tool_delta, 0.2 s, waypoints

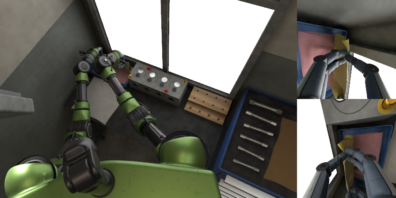R -238 1135 800, 18 92 35, -41 39 -82, 0, tips 0 -5 146, 12 6 148, -12 8 147. L -379 1134 870, 14 77 62, 35 -62 70, 0, tips 0 4 142, 12 -8 144, -12 -7 144. Base. Camera 1247, -6 90 44, 100 7 0

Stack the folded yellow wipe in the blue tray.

R500516505500500500500t500524486i500479490m500481491 L500483501500500500500t500488494i500511495m500510496 B500500500
